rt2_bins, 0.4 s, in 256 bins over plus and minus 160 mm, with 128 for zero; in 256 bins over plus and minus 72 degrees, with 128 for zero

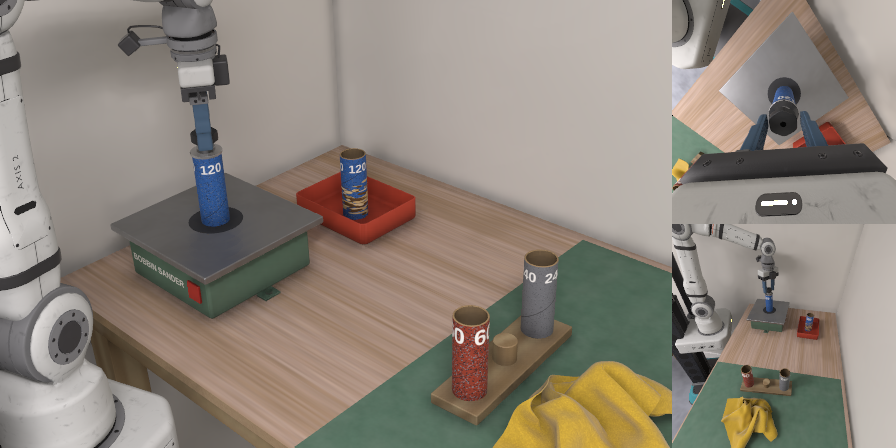R 444 -1 233, -1 0 -100, 81 59 -1, 46. Camera -553 -755 773, 76 42 -50, 45 -89 -6

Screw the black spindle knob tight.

0 128 128 128 128 127 186 192
